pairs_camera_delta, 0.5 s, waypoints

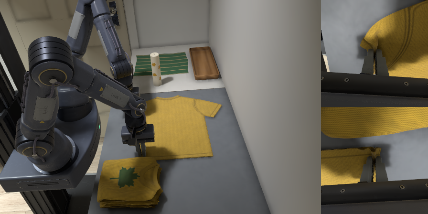R -69 170 1012, 9 79 61, -100 8 4, 4. L -136 26 1208, 9 79 61, 100 -8 -4, 4. Base. Camera 1538, -8 -79 -61

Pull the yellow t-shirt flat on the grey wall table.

R: position x=+1 y=-4 z=-3 rotation rx=-0.1 ry=-0.1 rz=+0.1 grip=-1 | L: position x=+7 y=-13 z=-9 rotation rx=+0.0 ry=+0.1 rz=-0.1 grip=-1 | base forward=+0 left=+0 turn_left=+0.0
